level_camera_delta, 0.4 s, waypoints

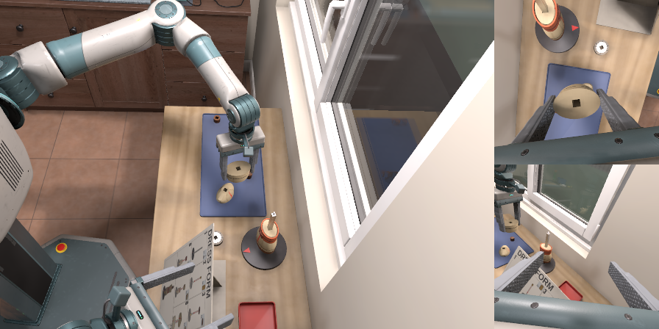R -16 788 235, 76 43 49, 60 -17 -78, 128. L 54 984 668, 1 100 -5, -94 -1 -35, 79. Base. Camera 1189, 7 81 58, 100 -8 0

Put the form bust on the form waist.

R500500500 L519458452501441499490 B500500500
